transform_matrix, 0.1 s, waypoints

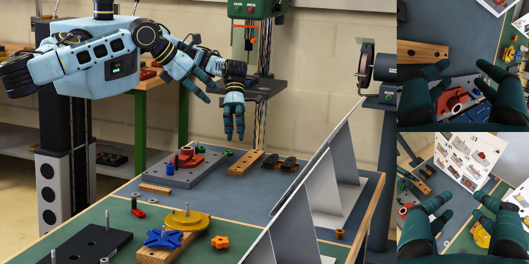R 511 -236 331, 56 49 -67, 66 -75 0, 34, tips 19 -25 131, 19 25 131, -19 25 131, -19 -26 131. L 477 75 131, 24 -56 -79, 12 -79 60, 42, tips 19 29 131, 19 -29 131, -19 -28 131, -19 28 131. Base. Camera 1067 -1564 655, -38 88 -29, 91 41 3
right matrix: 0.499 0.659 0.564 0.511 0.440 -0.752 0.490 -0.236 0.747 0.004 -0.665 0.331; gripper: 0.034; thumb: 0.019 -0.025 0.131; index: 0.019 0.025 0.131; middle: -0.019 0.025 0.131; ring: -0.019 -0.026 0.131
left matrix: 0.963 0.124 0.240 0.477 0.242 -0.792 -0.561 0.075 0.121 0.598 -0.792 0.131; gripper: 0.042; thumb: 0.019 0.029 0.131; index: 0.019 -0.029 0.131; middle: -0.019 -0.028 0.131; ring: -0.019 0.028 0.131
base: 0.000 0.000 0.000

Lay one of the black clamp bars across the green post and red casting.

right matrix: 0.498 0.663 0.559 0.511 0.443 -0.749 0.493 -0.236 0.745 0.002 -0.667 0.331; gripper: 0.033; ring: -0.019 -0.025 0.131
left matrix: 0.842 0.450 0.297 0.508 0.538 -0.681 -0.496 0.115 -0.020 0.578 -0.816 0.130; gripper: 0.041; middle: -0.019 -0.029 0.131; ring: -0.019 0.029 0.131
